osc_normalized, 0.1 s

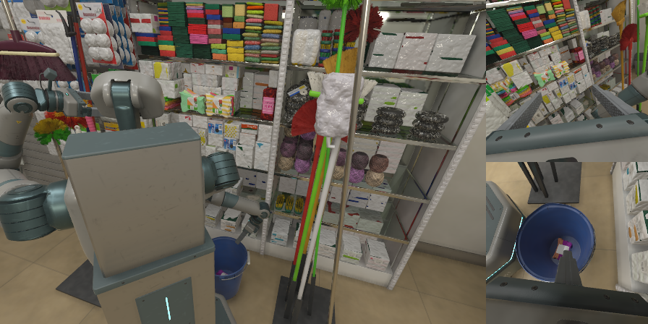R 328 -456 324, 21 44 -87, 67 -72 -20, 0. L 425 16 1118, 31 -92 -22, -94 -27 -18, 128. Camera -538 21 1347, 78 -43 -46, -47 -88 4

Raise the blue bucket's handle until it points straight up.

[-0.075, -0.114, -0.044, 0.050, -0.004, 0.087, 1.00, -0.001, -0.003, 0.000, 0.000, 0.000, 0.000, -1.00]
